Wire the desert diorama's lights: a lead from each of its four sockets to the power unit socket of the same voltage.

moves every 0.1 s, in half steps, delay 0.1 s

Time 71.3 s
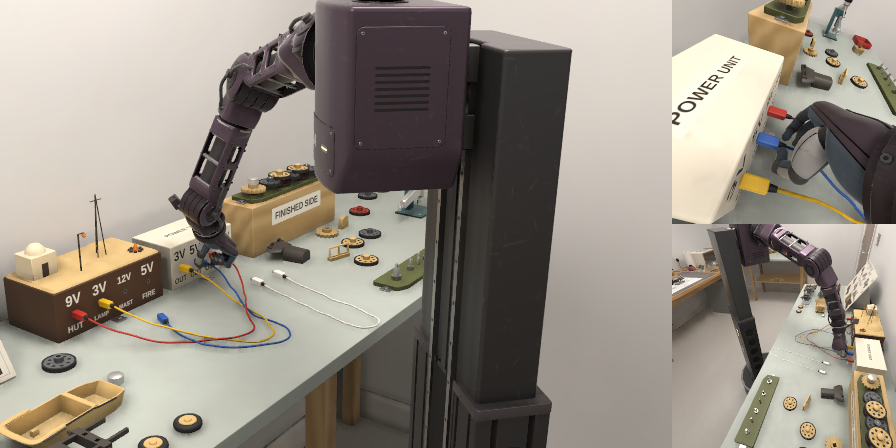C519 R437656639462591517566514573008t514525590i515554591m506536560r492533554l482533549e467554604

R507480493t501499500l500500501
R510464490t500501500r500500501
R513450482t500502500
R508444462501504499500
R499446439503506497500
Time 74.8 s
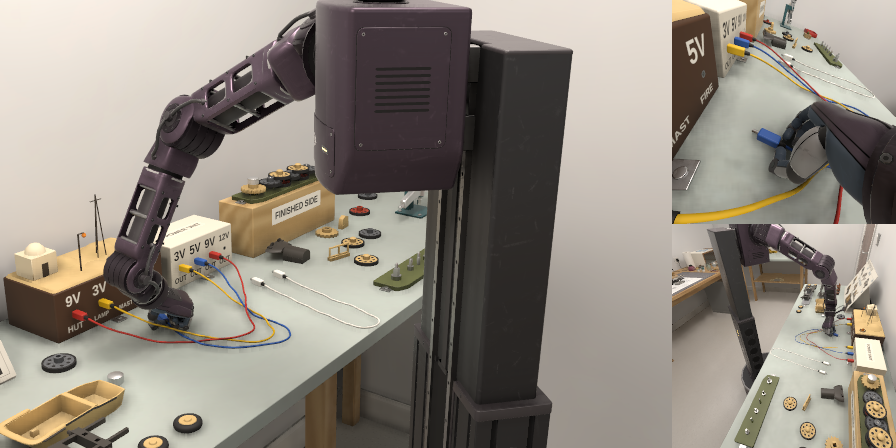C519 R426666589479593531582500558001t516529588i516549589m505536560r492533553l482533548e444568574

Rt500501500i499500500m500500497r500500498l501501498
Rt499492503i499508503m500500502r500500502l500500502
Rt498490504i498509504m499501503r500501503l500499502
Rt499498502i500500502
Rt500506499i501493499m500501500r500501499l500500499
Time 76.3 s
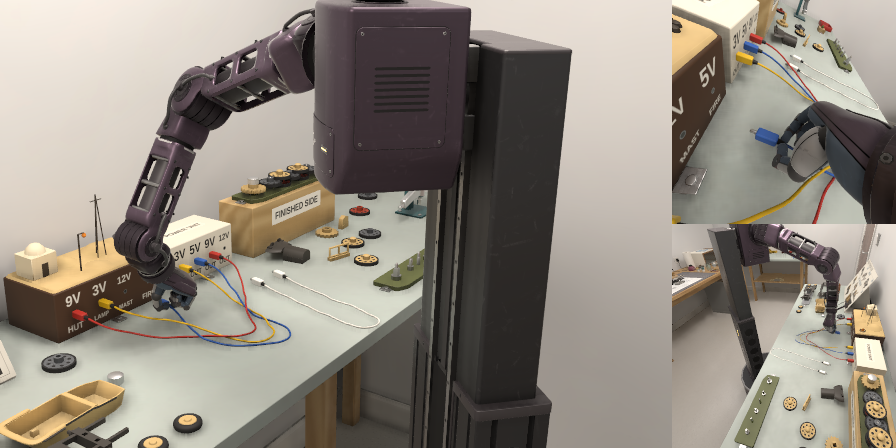C519 R427656595470595511572514568000t515532590i516546591m505537554r492534549l482534544e450556590

R509488564508470511500e542488543
R506494550510478510500i500496498
R504496530508488506500r499501499
R501498513
hold
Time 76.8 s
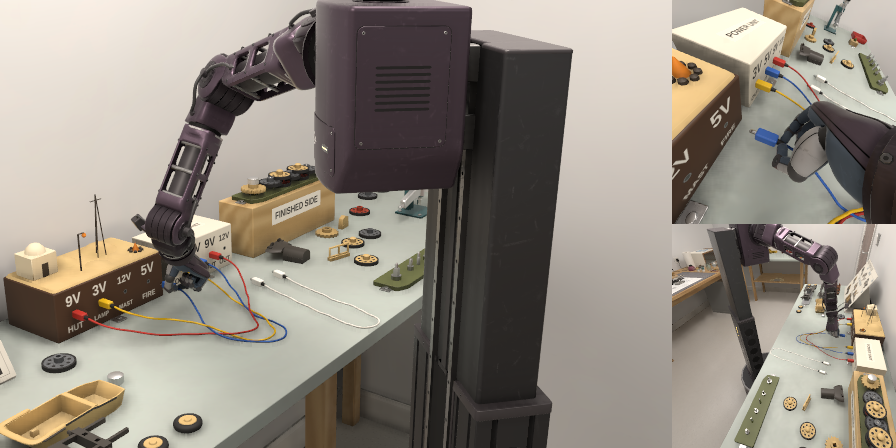C519 R427655605463592512561514578000t515532590i516546591m505538553r491536548l482534544e456554597

R501500499500500500500
hold
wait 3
R491500503501498501500
R483500505
R473502510501496501500
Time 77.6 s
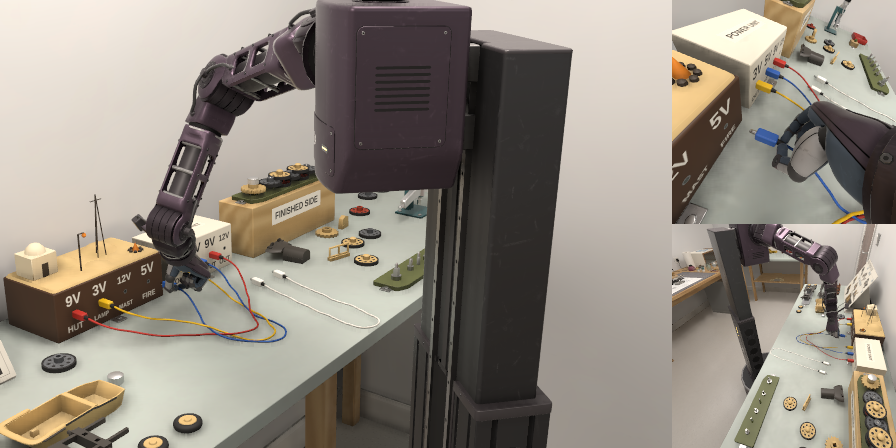C519 R427655605463592512561514578000t515532590i516546591m505538553r491536548l482534544e456555596

R470500512501496501500
R473500512
R480500511
R484498510
R484498510501500501500
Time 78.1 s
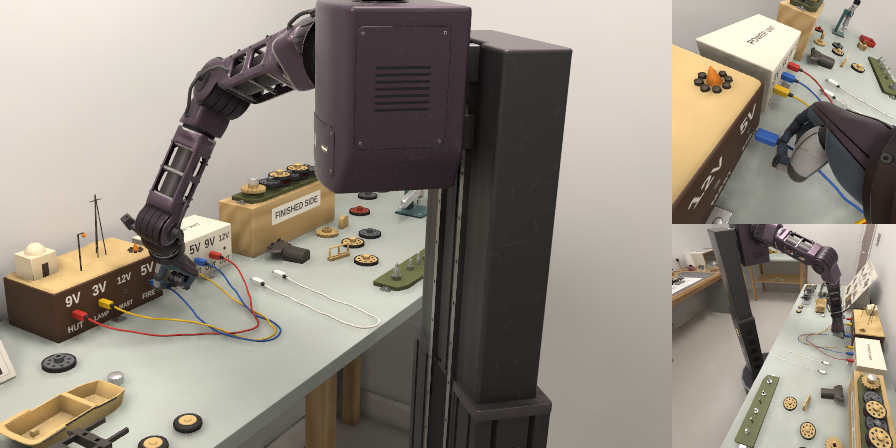C519 R421656608462592512559514579000t514532590i516546591m505538553r491536548l482534544e454556594

R480496508t501505498i501495498
R480498508t502506498i501494497l500501499
R477498508t502507497
R477500508t503508497i502492496
Rt503508496i502491495
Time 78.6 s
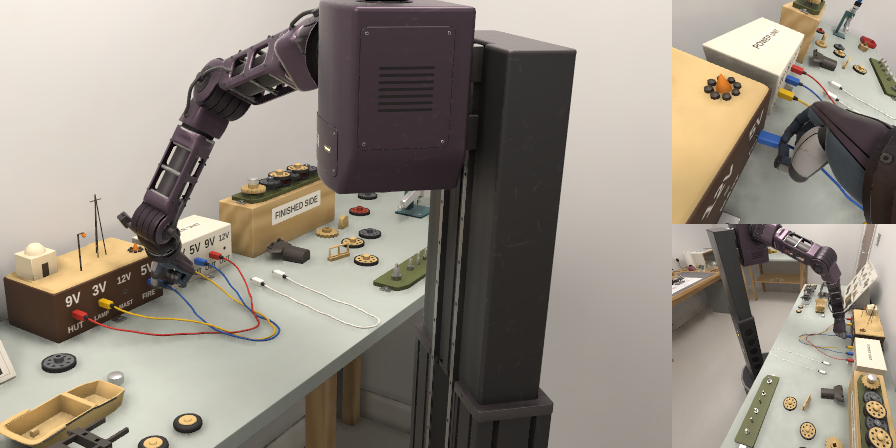C519 R418656610462592512559514579000t513533589i516547591m505538553r491536547l482535543e454557593

R483498505t503509496i502490495
hold
Rt502509495m500500499
hold
hold
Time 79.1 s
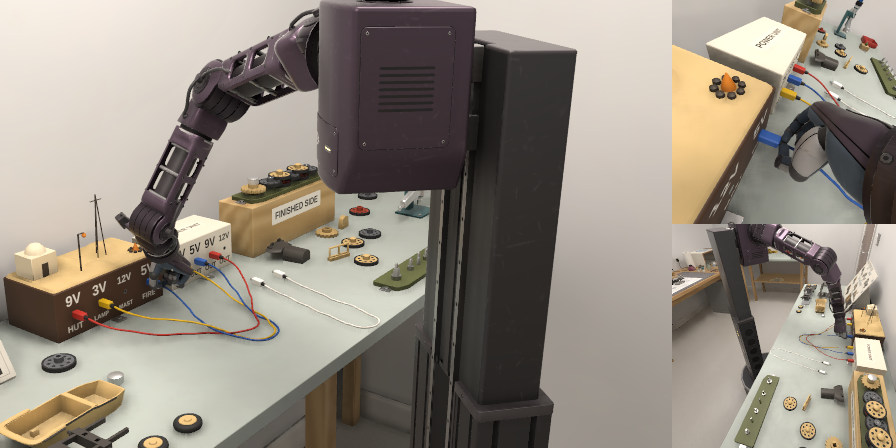C519 R418656609462592512559514579000t512533590i516546591m505538553r491536547l482535543e453557593

R489496506t503507496i502492496m500500501
R493496501t503501498i501498498m500499504r500500502l501498502
R497498500t502494500i499506500m500500505r501497505l501498505
R499496499t501491501i498508500m500498507r500499504l501498506
Rt500491502i498509501m500499506r500499503
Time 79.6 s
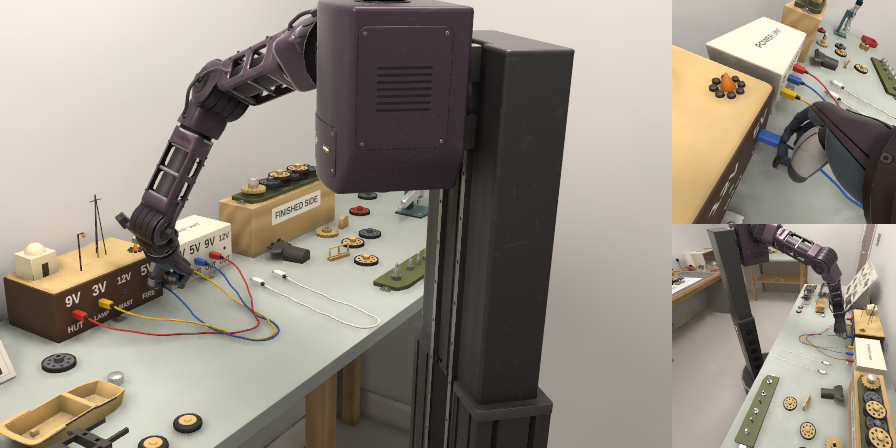C519 R418656610461591513559514580005t514527590i515552591m505536559r492534552l482533548e454556594

R501496496t501492502m500500505r500500502l500500503
R506490494t500498500i499502500
R509480494i500499500r500500502l500500501
R516464496
R524448499500502500500t500501500i500499500r500500502
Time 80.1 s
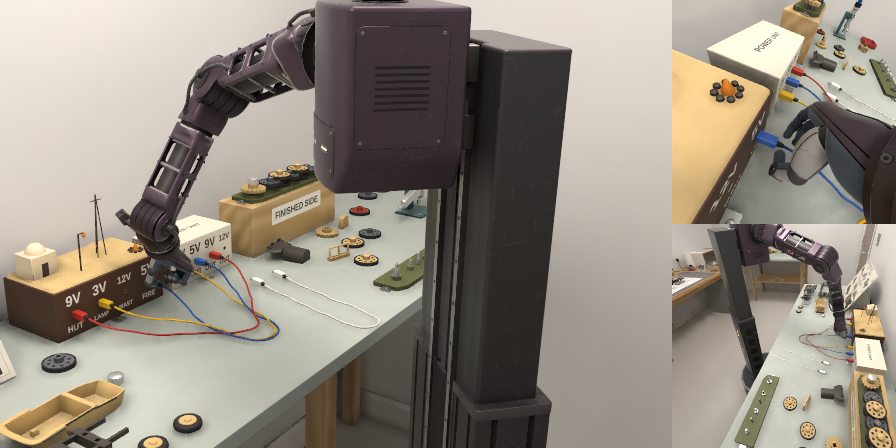C519 R419652609462591513559514580010t514523590i514555592m505537562r492534554l482533550e455553596

R542442509501504499500
R565448521503504497500
R591466539506506497500
R608480551506508497500
R619492557507510496500
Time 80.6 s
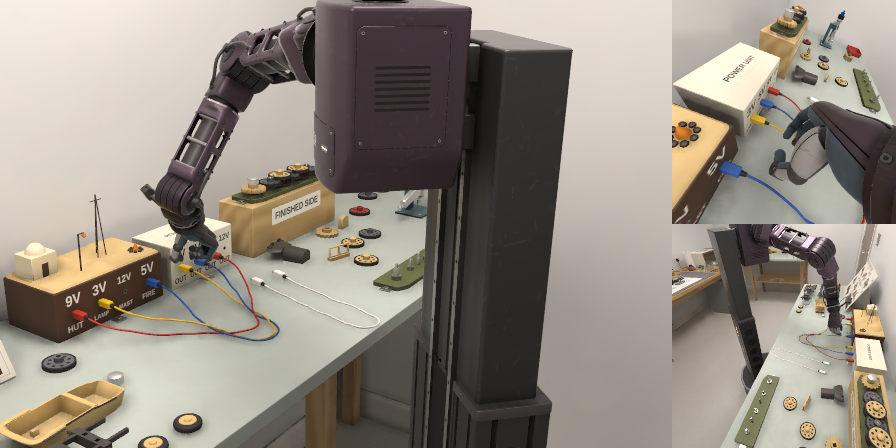C519 R436642616464592517563511577009t514524590i514555592m505537562r492534555l482533550e468544607

R619498557506510494500
R619500557506510494500
R621500558506510494500
R621502558507510496500
R612508555506510494500
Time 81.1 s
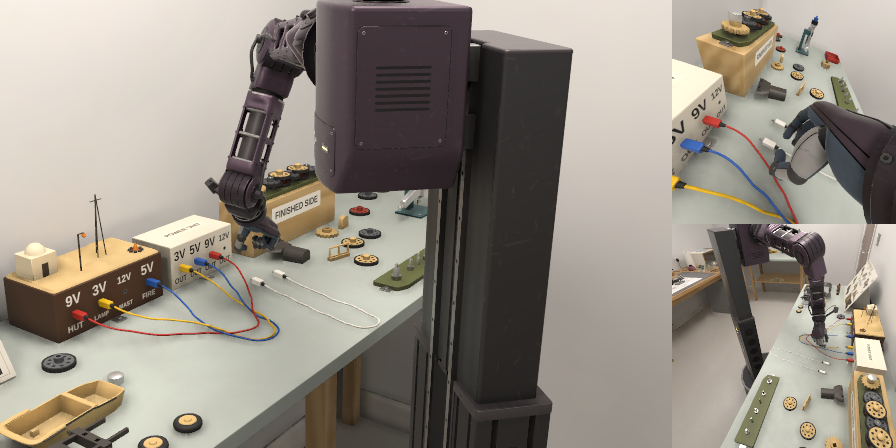C519 R466642631469592524569504572009t514524590i514555592m505537562r492534555l482533550e481539613

R597524548506508494500
R580540539504506496500
R555546525503504497500e483544488
R532540513501504499500e490540490
R516524504
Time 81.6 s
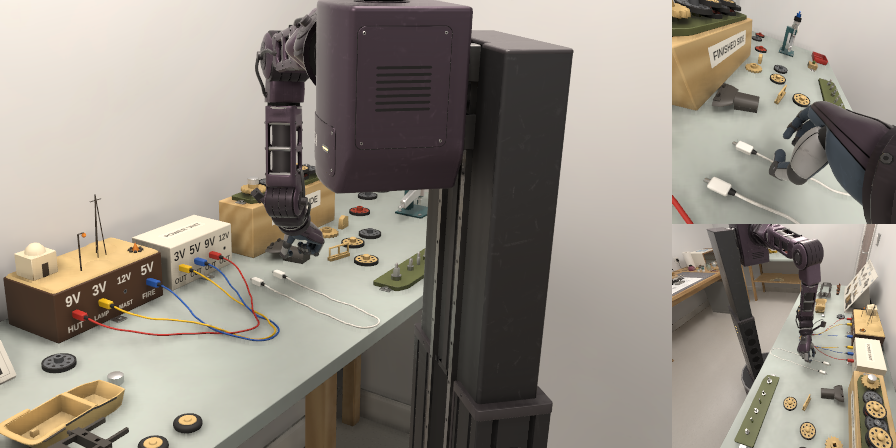C519 R483651640472592528573501569009t514524590i514555592m505537562r492534555l482533550e480546611

hold
hold
hold
hold
R491510506
R483522514501502499500
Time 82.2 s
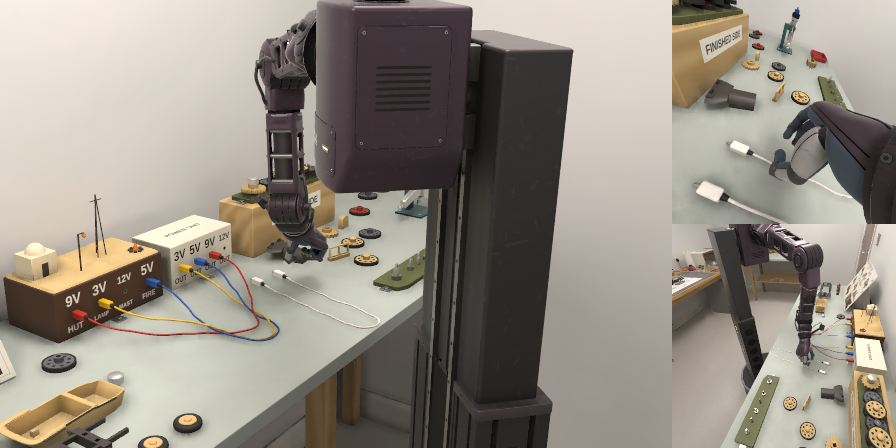C519 R483653641473592529573500568009t514524590i514555592m505537562r492534555l482533550e479547611

R470540524501506499500
R464548529500506497500
R470550524499506499500
R480542514
R493532504
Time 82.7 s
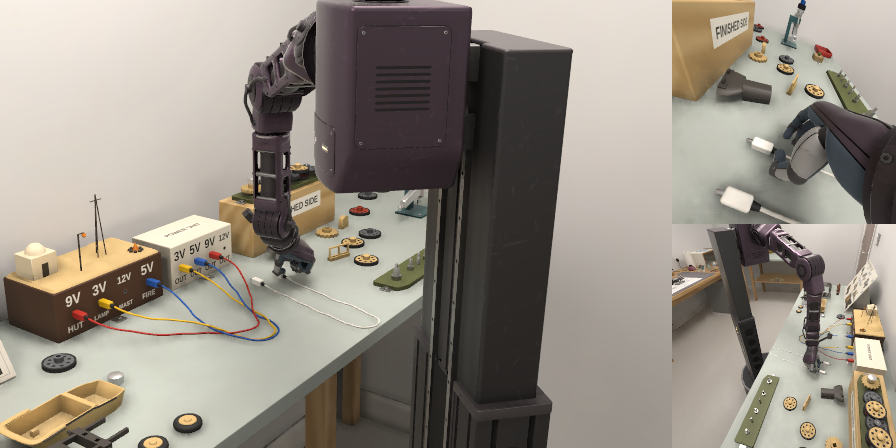C519 R477663646475592529576500565009t514524590i514555592m505537562r492534555l482533550e475559606

R497522500
hold
R500504497
hold
hold
Rt500500501
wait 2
Rt500504501i501496501
hold
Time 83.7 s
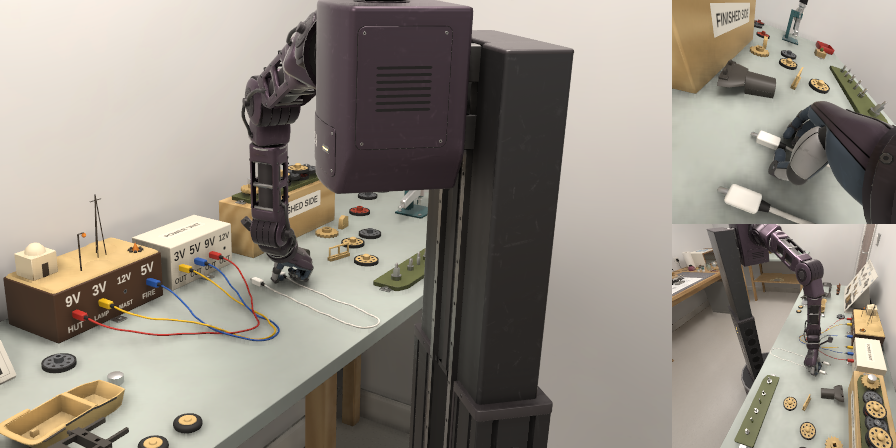C519 R477666647475592530576500565009t515524590i515554591m505537562r492534555l482533550e474562604

Ri500495500
Rt499503500i500495500
Ri500495500
Rt499497500i500495500
Ri500496500
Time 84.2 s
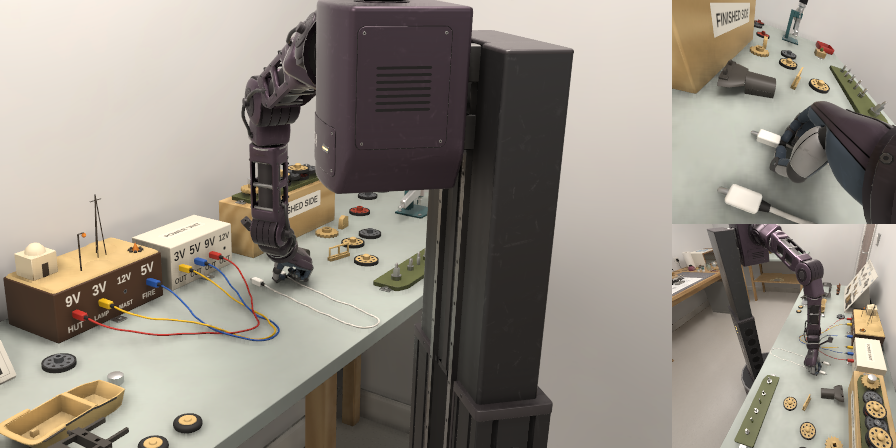C519 R477666647475592530576500565002t515528590i515547591m505537562r492534555l482533550e474562604

Rt499501499i500499499
Rt500507498i501497498m500500498r500500498l500500499
Rt500511496i501494496m500500497l500500498
R500498497r500500497l501500498
R501494499t500509497i501492497m500500497l501500498
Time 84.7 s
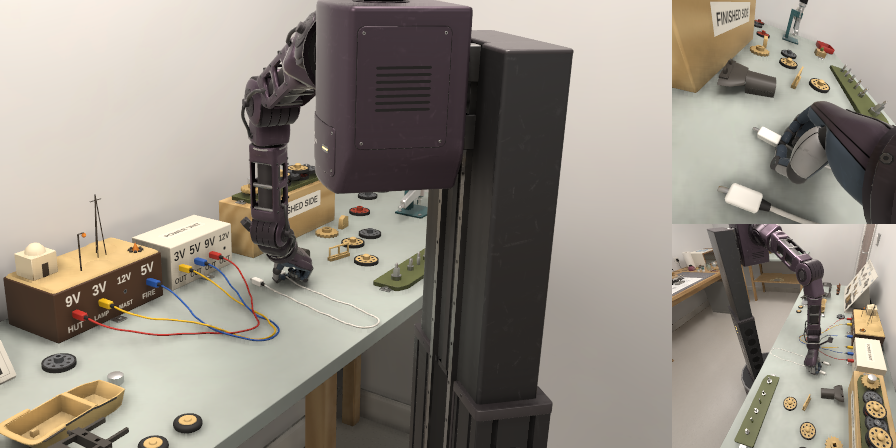C519 R477666647475592529576500565000t515530588i516545590m505537560r492534553l482533548e474562604

R496480501500498500500r500500498l501500498
R486464503499494504500t501505499i501495498m500500497r500500498l500500498
R469454508494488506500t501503499i501496498r500500498l500500498
R449456516491482508500m500500497r500500498l500500498
R437468522489480508500r500500498
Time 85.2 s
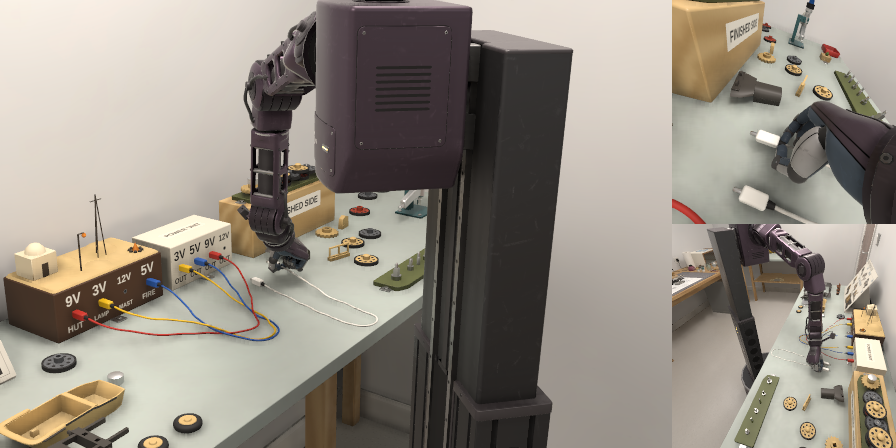C519 R471659648470592524571504570000t515530590i516544591m505537556r492534550l482533545e476553608

R432480525490480510500m500500498r500501498l500501498
R439488520491484508500
R453492515493488507500
R472496508
R489498503499496501500i500496498m500501499r499501499l500501500
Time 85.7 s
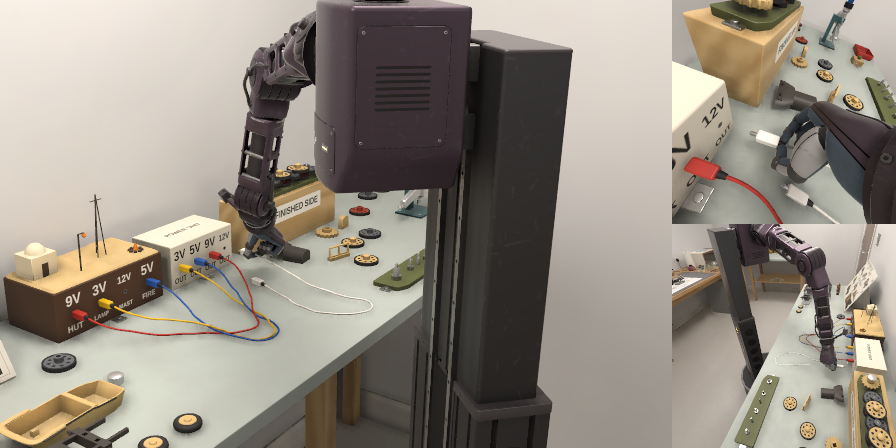C519 R458656653462592514561514578000t515530590i516544591m505537554r492535548l482534544e476551609

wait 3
R500498497
hold
hold
R493500501503500503500
R484500504503498506500
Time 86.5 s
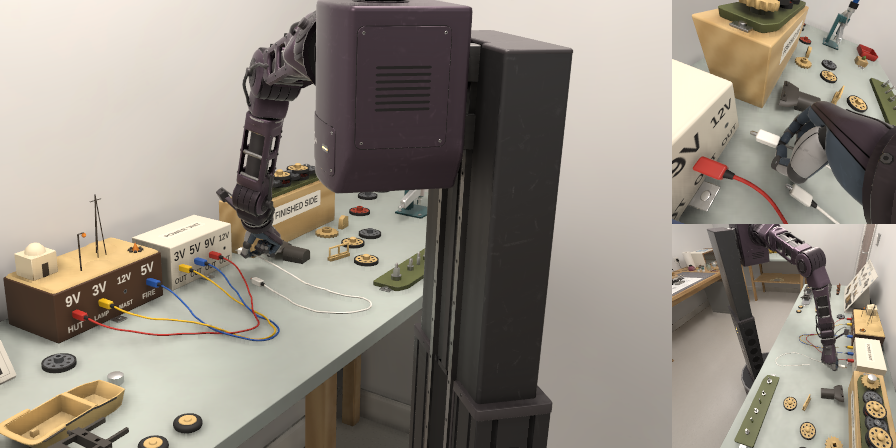C519 R457656653462591514561514578000t515530590i516544591m506538553r491535548l482535544e475551609

R474500511504496507500
R470500515504496507500
R472500514
R477498511
R482498507
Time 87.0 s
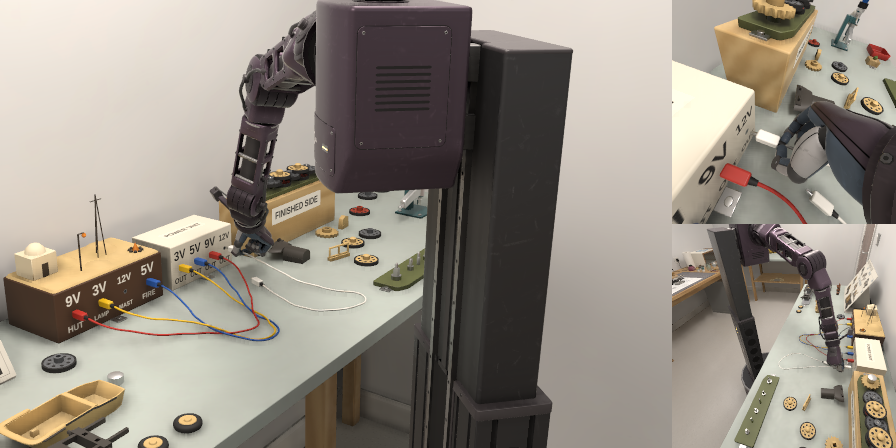C519 R451656657458589515559514580000t515530590i516544591m506538553r491535548l482535544e474554607

R484498507
R480496508t501505499i501495498r500501500
R474496511t501506498i501494497
R474498508t501507497i501493496r500501499l500500499
R476498507t502507497i502491496
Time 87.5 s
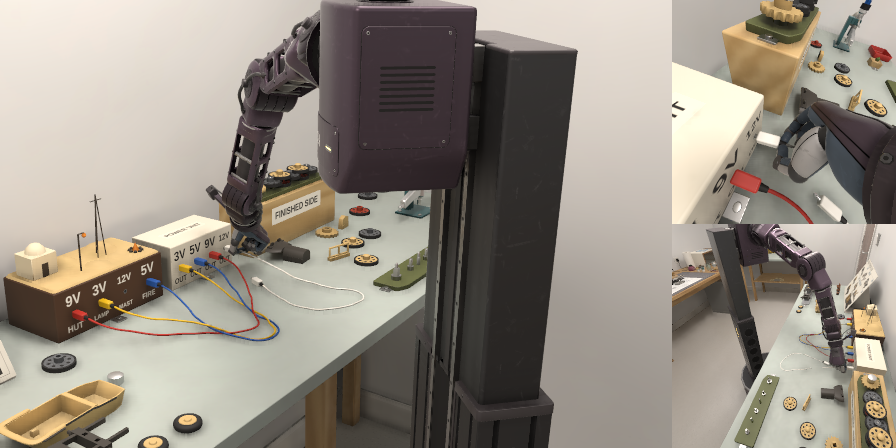C519 R449656658458589515559514580000t513531590i516546591m506538553r491536548l482535543e472556606

R482498504t502508496i502490495m500500499
Rt502509495i502489494
hold
hold
hold
R486496503t502507496i502491495m500500501r500500501l500500501
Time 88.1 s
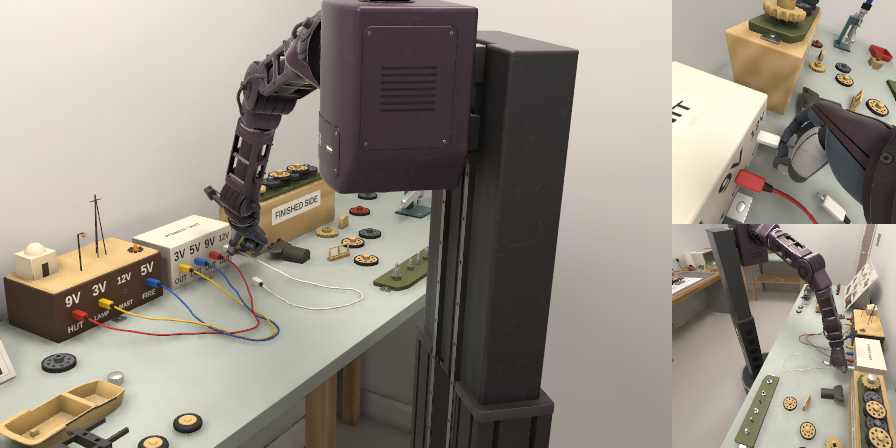C519 R449656658458590515559514580000t514532590i516546591m506538552r491536547l481535543e472557605

R490496498t501502499i500498498m500499504l500500502
R496496496t501495501i499506500m500499508r500499504l501498505
R502496493t501493501i499509500m500499505r500498504l501498506
Rt501491501i499509500r500499504
R503496494t501494501i499507501m500500502l500500503
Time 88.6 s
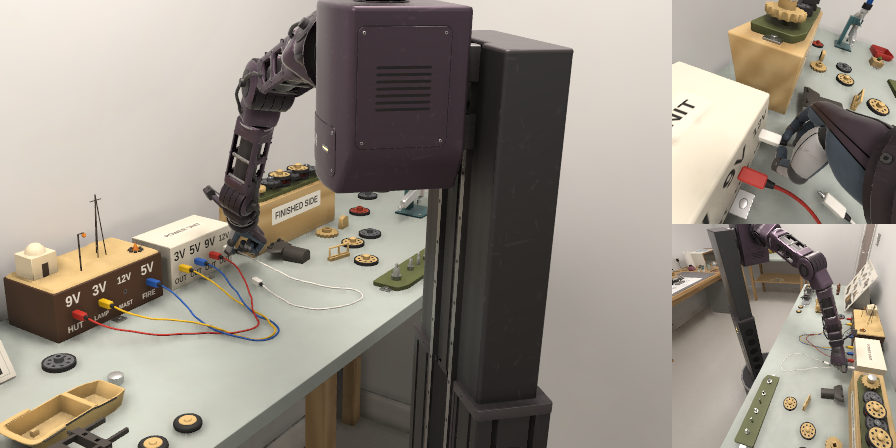C519 R448656658458589515558514580007t514526590i515554591m506537559r491535552l482533549e473555606

R506488494t500498500i500502500m500500504r500500502
R510478493i500499500
R517458489500502500500r500500502
R523444478501506499500
R535438455501516496500r500500501
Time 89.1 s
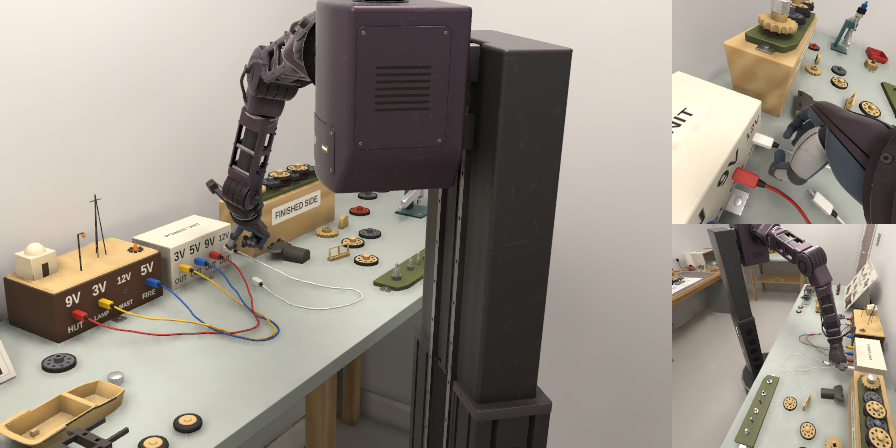C519 R452648655459589517561513578010t514524590i515555591m506537563r491535554l482533550e477547610

R545448431504526493500r500499501
R558466405506536489500
R561490390506542486500
R561520393506542486500
R552542410504538487500
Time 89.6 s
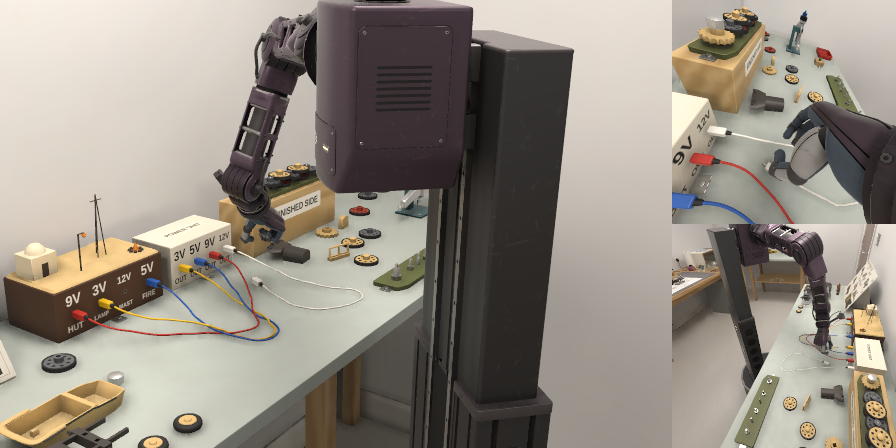C519 R466644633474591531582504557010t514524590i515555591m506537563r491534555l482533550e480541612

R538552435504528490500e456552475
R522544462502516493500
R507526482500506497500
hold
hold
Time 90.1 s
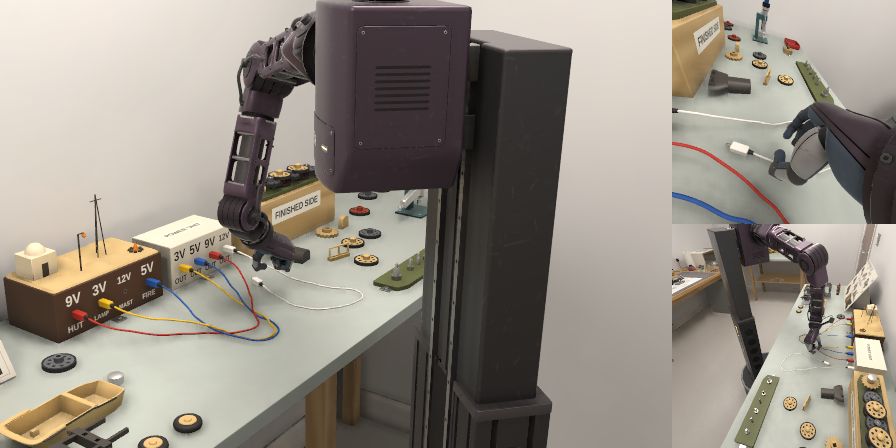C519 R471652627481592535588500548010t514524590i515555591m506537563r491534555l482533550e473549608

hold
hold
R494510508
R488524520500498500500
R481540532500494500500
R478550538
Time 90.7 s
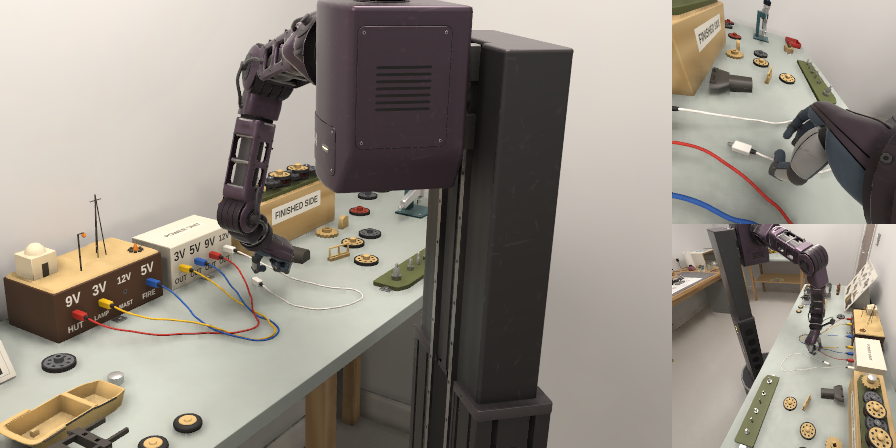C519 R469656630480592534587500549010t514524590i515555591m506537563r491534555l482533550e472553607

R481550532500494500500
R488544520
R496532507
R499520501
R501510499
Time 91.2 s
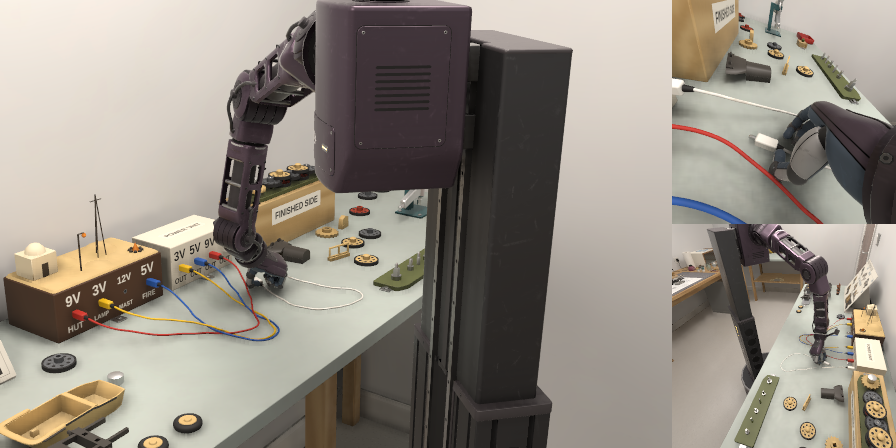C519 R466665635480592533586500552010t514524590i515555591m506537563r491534555l482533550e469562601

hold
Ri500500501
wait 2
Rt499505501i500496501
hold
Ri500496500
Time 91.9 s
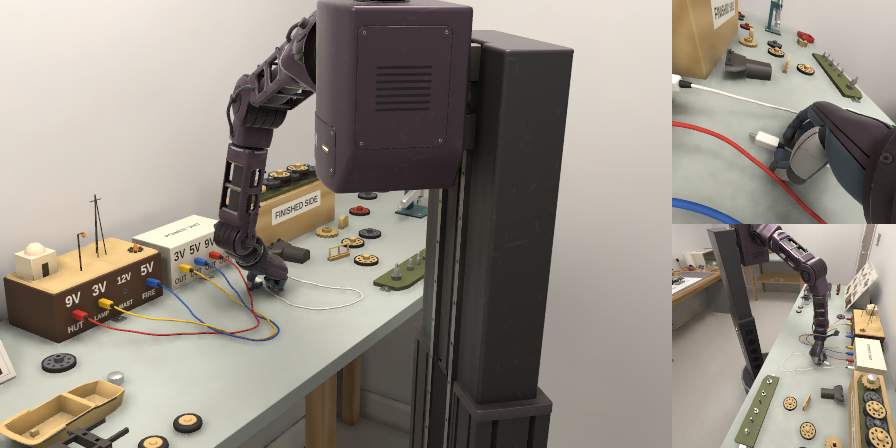C519 R466666635480592534586500552005t515526590i515552592m506537563r491534555l482533550e469562601

Ri501495500
Ri501495500
Rt499497500
Ri500495500
Ri500496500
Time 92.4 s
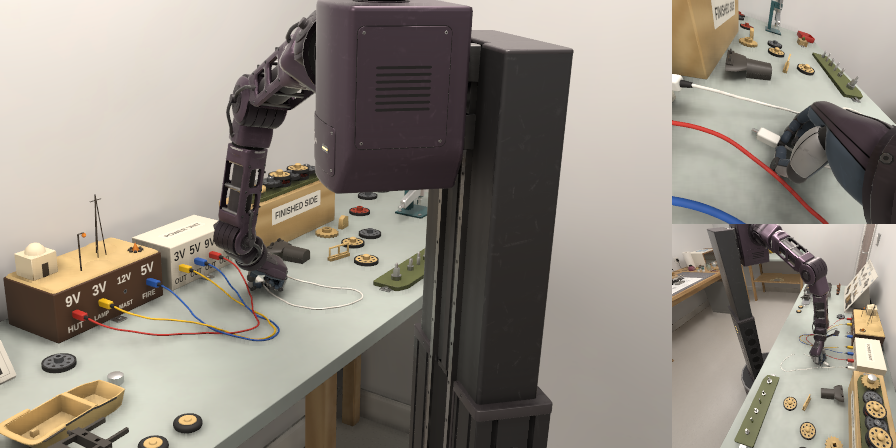C519 R466666635480592534586500552002t515527590i516546591m506537563r491534555l482533550e469562601

Rt500503500i500498499m500500499
Rt500508498i501496497m500500497r500500498l501500498
Rt501511496i502493495
Rt501510496m500500497r500500497
R501498499i502492496m500500497l501500498
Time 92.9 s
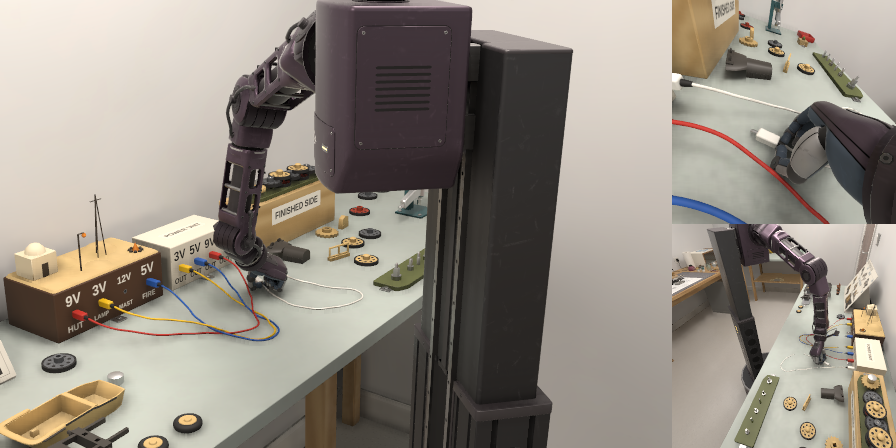C519 R466666635479592533586500552000t515529589i516543590m506537560r492534553l482533548e469562601

R501492499t501509497r500500498
R497476494m500500497r500500498l500500498
R492454489500498500500t500507497i501494497r500500498l500500498
R480430477499494501500t500504499i501496499m500500497r500500498
R471414464499490501500t500505498i501496498r500500498l500500498
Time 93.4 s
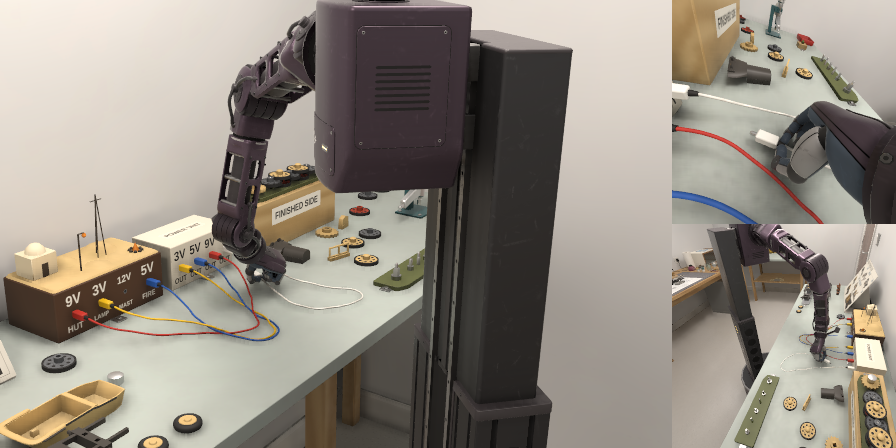C519 R464658633479592533585501553000t515529590i516543591m506537556r492534550l482533545e470555605

R455416446497486503500t500507498i501494497m500500498r500501498
R439436428497482506500t501508497i501493496m500501498l500501498
R422460411496478507500t501509496i501492495r500501499
R415484401493476507500t501510495i502491494r500501499
R411496397493474507500t502511494i502490493l500501499e455520474
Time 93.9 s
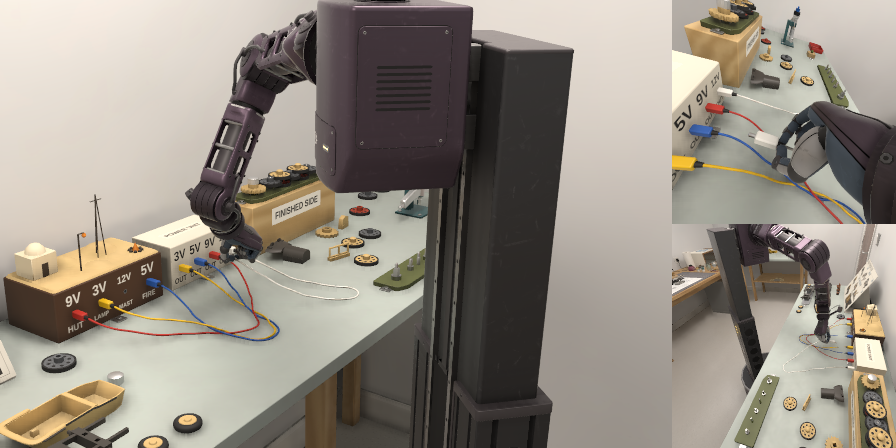C519 R447645613470592524574507567000t514530590i517543592m506538553r492535548l482534543e471547608

R411504397493474507500t502509496i500491495e444522465
R414512406493476507500t502506498i501494497r500501499e444528460
R420524421493480504500t501505498i501495497
R426536441494486503500
R430544462l500500501
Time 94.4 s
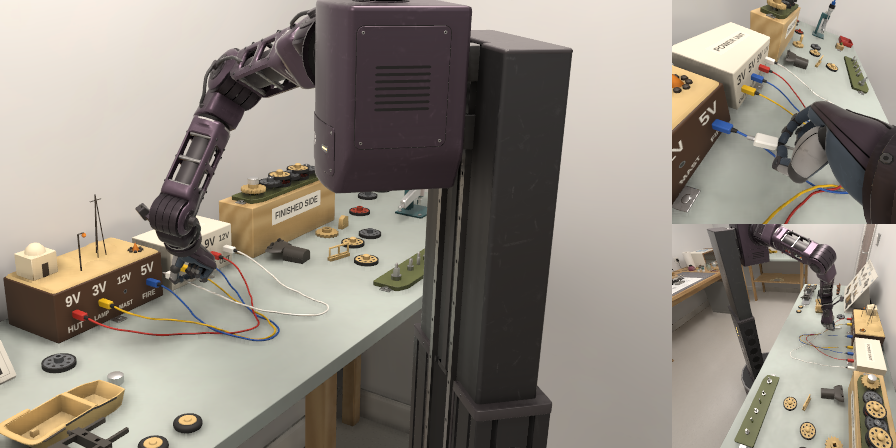C519 R428649595463592514562513577000t514530591i516544592m506538553r492536547l482535542e458555598

R442538478t502506497i501494496
R459528490t502507497i502493496
R477514494t502508496i502492495
R492504497501498501500t502505498i500494497
Ri498495497
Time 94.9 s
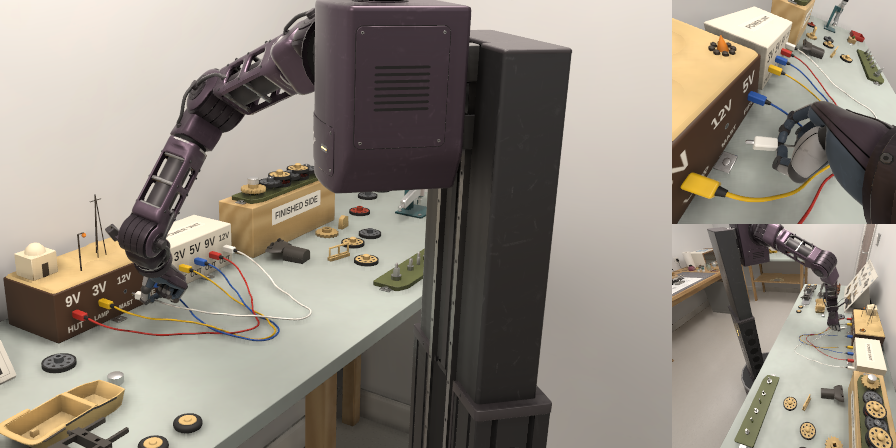C519 R419656592463592513561513578000t513530590i517543592m506538553r492536547l481535543e452560590

hold
hold
hold
hold
hold
R496500501497506497500
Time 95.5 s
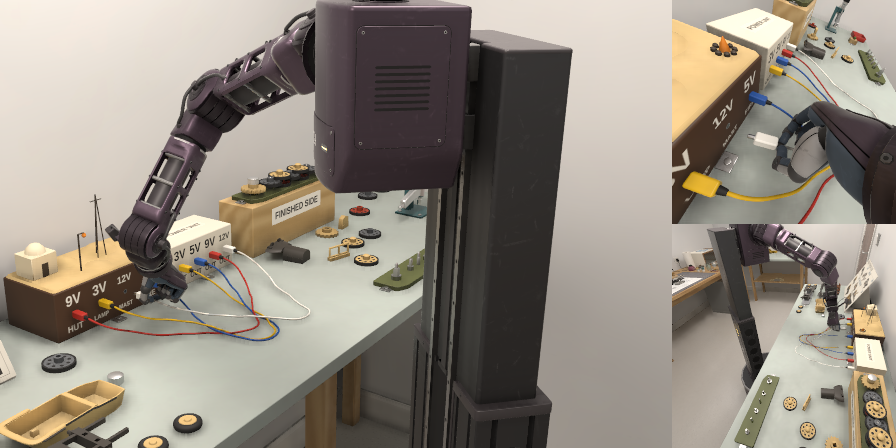C519 R419655592462592514561513578000t514530591i517544592m506538553r492536547l481535543e452560591

R489500506496514496500
R479500510494518494500
R474500514494518494500
R474498514496512496500
R479498512
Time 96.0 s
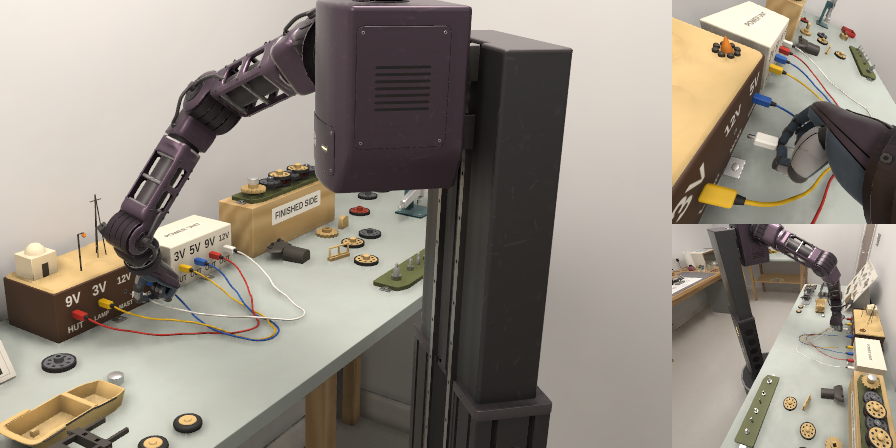C519 R414656595468594514570514570000t514530591i517544592m506538553r492536547l481535543e450561588

R484498510
R484498510
R483498511t502506497
R479498510t502507497i501493496
R479498510t502508497i501491495
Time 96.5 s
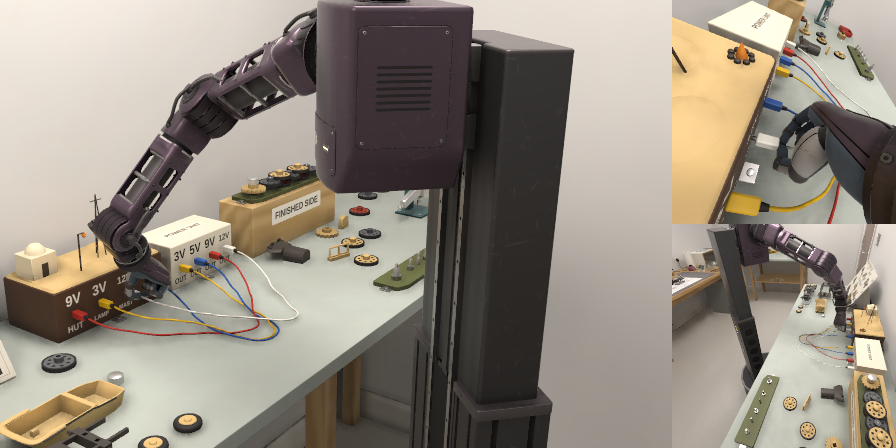C519 R412656597469594514571513569000t513530590i516544592m506538553r492536547l481535543e450562586

R476498510t503508496i501490494
Rt502509495i500489493
Rt504510495i502488493l500500499
Rt504510495
hold
